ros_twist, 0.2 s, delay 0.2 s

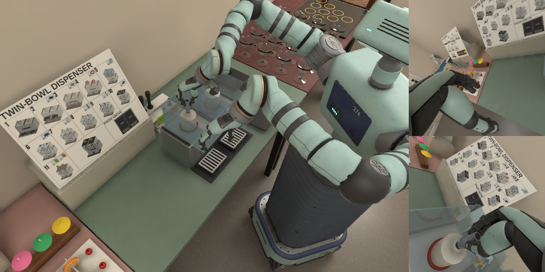R 567 -238 1078, 3 1 -100, 91 -41 2, 9, tips 12 28 104, 20 49 105, 5 50 105. L 542 18 1162, 1 0 -100, -100 -4 -1, 65, tips 13 0 105, 20 -78 106, 6 -78 105. Base. Camera 718 477 1807, -18 -60 -78, -96 28 1

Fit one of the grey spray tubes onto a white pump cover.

right_twist: {linear: {x: -0.001, y: 0.000, z: -0.027}, angular: {x: 0.00, y: 0.00, z: 0.00}}
right_gripper: {position: 0.000}
right_thumb: {thumb_x: 0.000, thumb_y: 0.000, thumb_z: 0.000}
right_index: {index_x: 0.000, index_y: 0.000, index_z: 0.000}
right_middle: {middle_x: 0.000, middle_y: 0.000, middle_z: 0.000}
left_twist: {linear: {x: 0.000, y: 0.000, z: 0.000}, angular: {x: 0.00, y: 0.00, z: 0.00}}
left_gripper: {position: 0.065}
left_thumb: {thumb_x: 0.000, thumb_y: 0.000, thumb_z: 0.000}
left_index: {index_x: 0.000, index_y: 0.000, index_z: 0.000}
left_middle: {middle_x: 0.000, middle_y: 0.000, middle_z: 0.000}
cmd_vel: {linear: {x: 0.000, y: 0.000}, angular: {z: 0.00}}
